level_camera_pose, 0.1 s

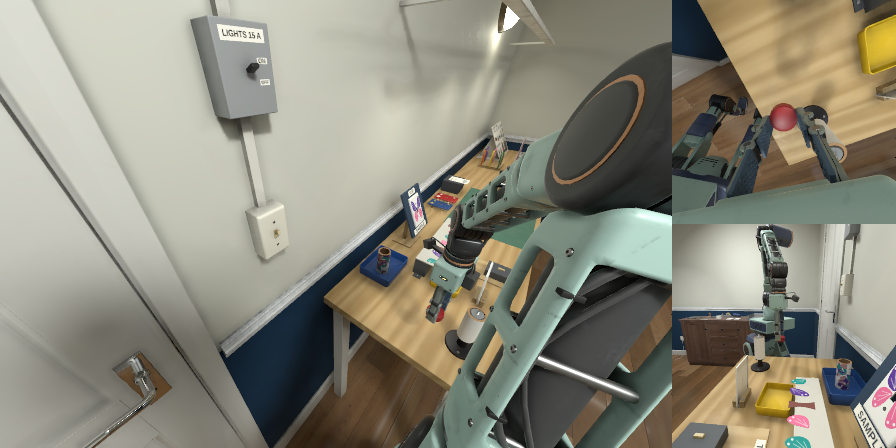R 272 538 395, 0 100 1, 75 0 66, 42. Base. Camera 686, 0 56 83, 100 0 0
R568635349500600501575500566042 B500500500

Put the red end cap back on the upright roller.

R572627349499600500540500592032
